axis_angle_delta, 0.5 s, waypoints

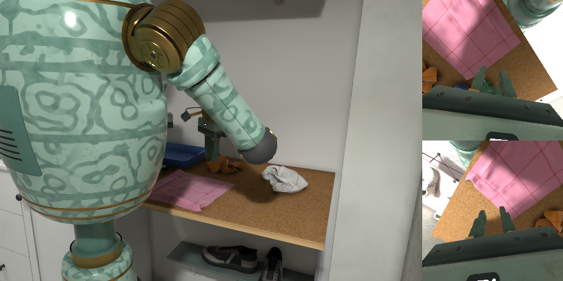R 372 -86 143, 0 0 -100, 42 91 0, 30. L 330 118 144, 0 -1 -100, -74 67 0, 30. Base. Camera -384 -652 440, 77 58 -25, 60 -80 1

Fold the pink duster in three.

right position: 4.5 1.3 0.7; rotation: 0.02 -0.01 1.00 17.1
left position: 4.7 0.6 0.7; rotation: 0.01 -0.02 -1.00 17.3
base: 0.0 0.0 0.0
